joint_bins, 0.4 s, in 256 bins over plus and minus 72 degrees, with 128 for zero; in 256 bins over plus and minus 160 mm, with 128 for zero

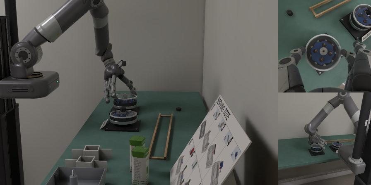R joints -5 45 53 121 125 -85 83, 474 237 89, 42 -38 -82, -65 -76 2, 116, tips 0 -74 176, 30 97 176, 0 65 178, -30 95 177. Torso joints 794. Base. Camera 640 -1629 519, -5 97 -22, 100 5 0

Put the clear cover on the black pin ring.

127 131 127 128 125 127 131 169 128 128 128 128 128 128 128 128 128 128 128 128 128 128 128 128
